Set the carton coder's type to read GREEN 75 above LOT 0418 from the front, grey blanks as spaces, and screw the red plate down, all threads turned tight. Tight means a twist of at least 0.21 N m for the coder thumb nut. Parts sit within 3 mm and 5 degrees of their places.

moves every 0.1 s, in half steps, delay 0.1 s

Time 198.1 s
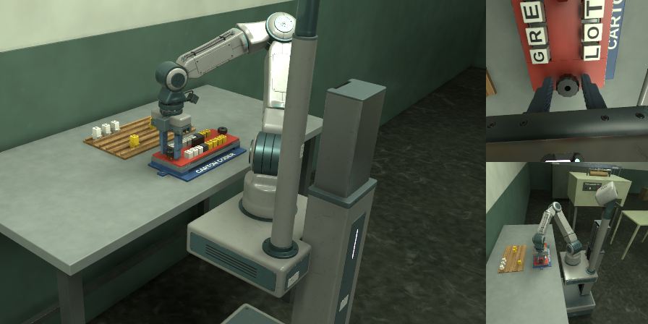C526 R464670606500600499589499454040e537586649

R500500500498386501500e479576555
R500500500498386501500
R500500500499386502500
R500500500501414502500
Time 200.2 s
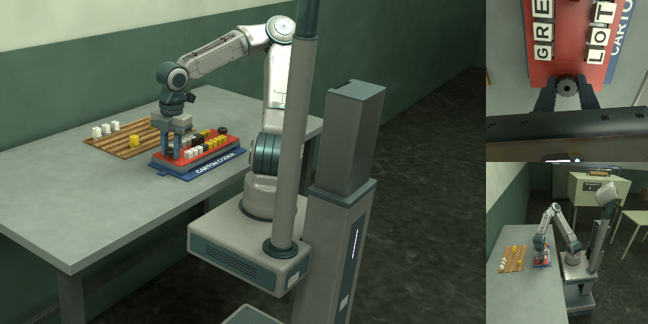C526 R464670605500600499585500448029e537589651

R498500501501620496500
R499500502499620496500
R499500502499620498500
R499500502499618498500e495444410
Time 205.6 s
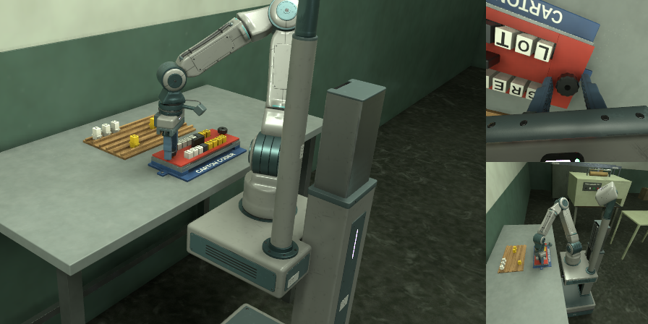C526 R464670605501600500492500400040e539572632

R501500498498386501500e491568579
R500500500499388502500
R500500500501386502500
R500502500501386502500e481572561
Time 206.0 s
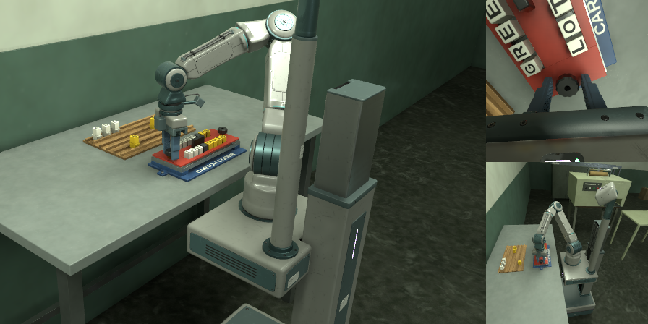C526 R464670605501600499566499425040e537586648

R499500498500386500500
R500500500498386501500
R502500499498386501500e477572545
R502502499499386502500
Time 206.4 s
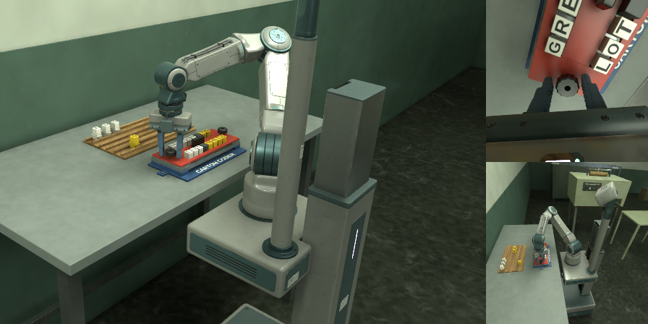C526 R464670605501600499600499496040e533600659

R499500498501386502500e470572535
R499500498501400502500
R500500500500440500500
R501500502500478500500
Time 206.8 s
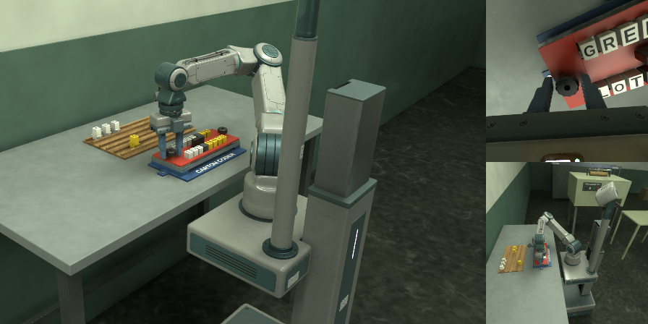C526 R464670605501600500575500567040e528615667

R500500500
R500500500500500500484
hold
hold
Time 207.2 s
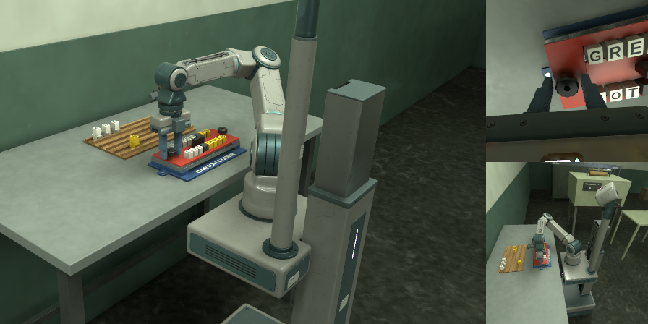C526 R464670605501600500568500574030e527616667

hold
R500500500500514500494
R500500500500556500500
R500500500501596498500e523442476
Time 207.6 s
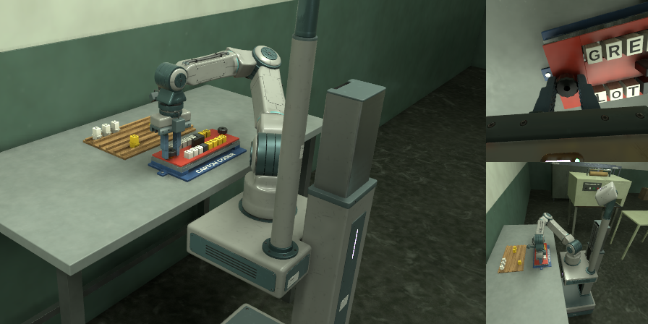C526 R464670605501600499573500569029e527616667

R500500500501616498500
R500500500501620498500
R500500500501620498500e523424455
R500500500501620498500
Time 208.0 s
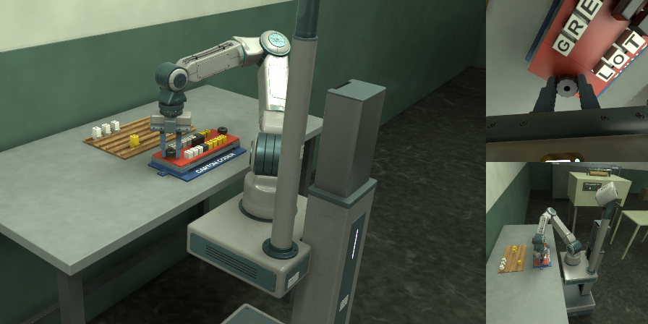C526 R464670605500600499600500496029e533602661

R500500500501618496500
R500500500501618496500e513426439
R500500500501620496500
R500500500501620496500
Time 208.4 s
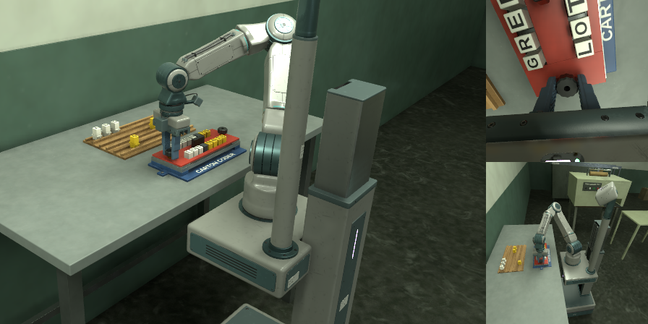C526 R464670605500600500564500423029e537587650

R501500502499620496500e505434422
R499498502499618498500
R499498502499618498500
R499498502499620498500e495448408
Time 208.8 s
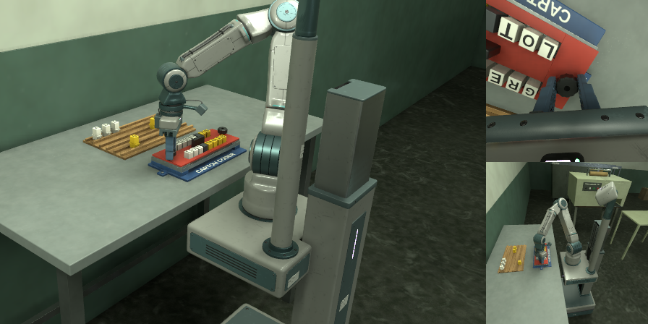C526 R464670605500600500486500401029e539573633

R499498502499620498500
R499498502499618498500
R499498502499618498500
R499498502499618498500
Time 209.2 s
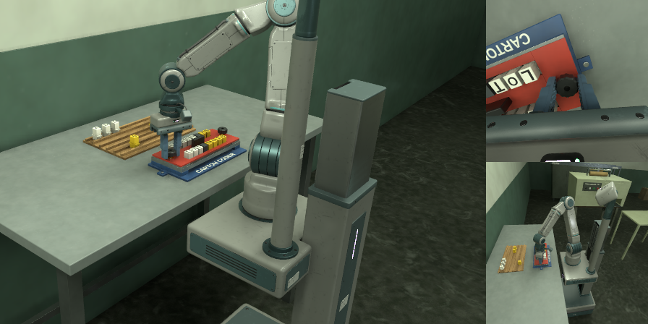C526 R464671605500600499417500445029e537563614

R499498504501620498500e475476403
R499498504501620498500
R499498504501618498500
R499498504501618498500
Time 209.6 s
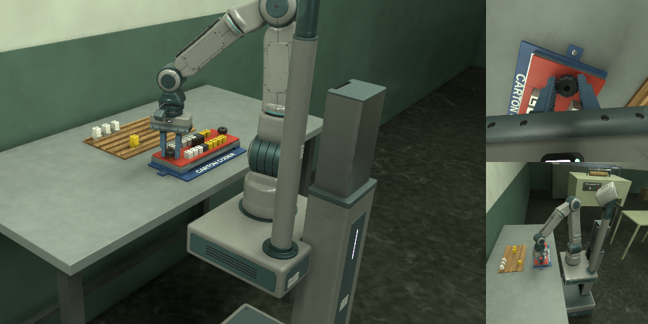C526 R464671605500600499403500525029e533558595

R499498504501618498500
R499498504501618498500
R499498504499618498500
R499498504499606498500
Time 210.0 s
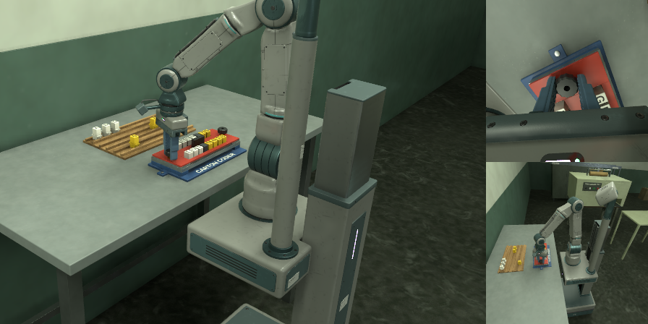C526 R464671605500600500454500589029e531557588

R499498504499564498500
hold
hold
R501500502500500500500
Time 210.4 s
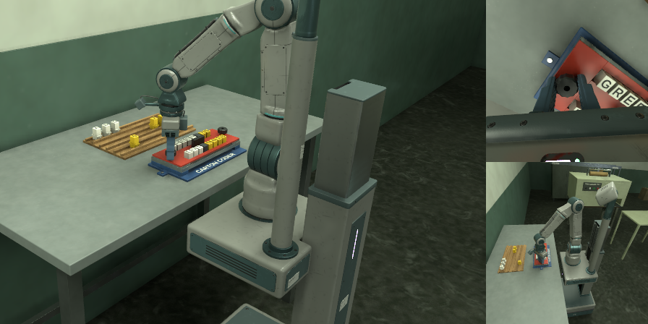C526 R464671605500600500491500600029e530557587

hold
hold
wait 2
R501500502500500500500
hold
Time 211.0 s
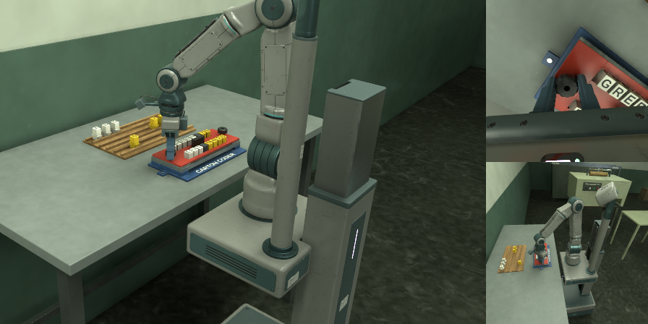C526 R464671605500600500492500600029e530557587

hold
hold
R501500502500498500511
hold
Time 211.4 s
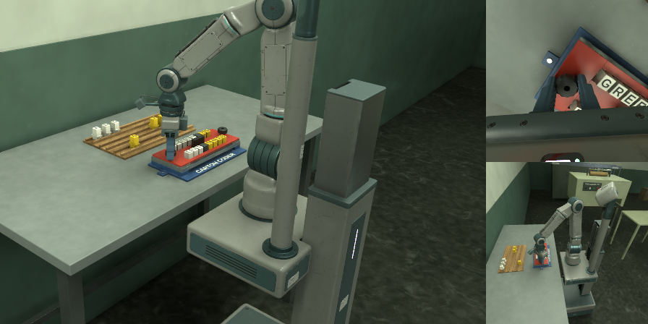C526 R464671605500600500493500600035e531557587

hold
hold
R499500498499480498500
R498498501499442498500
R499496502500410500500
